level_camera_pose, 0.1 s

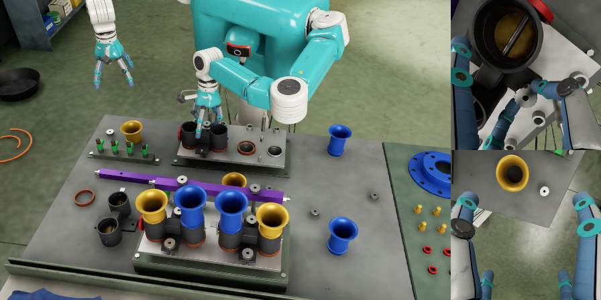R -349 696 1073, -1 100 0, -82 0 58, 126, tips 0 -73 123, 72 0 123, 0 72 123, -72 0 123. L -56 815 979, -4 99 -16, -95 1 31, 21, tips 0 17 122, 80 0 120, 0 -17 122, -85 0 117. Base. Camera 916, 0 69 72, 100 0 0
R413674518499600500418500558126t500500500i500500500m500500500r500500500 L486704495496599484405501531021t500500500i500500500m500500500r500500500 B500500500

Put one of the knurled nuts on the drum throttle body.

L486705495496599484405501531006t500489495m500515493r499500500
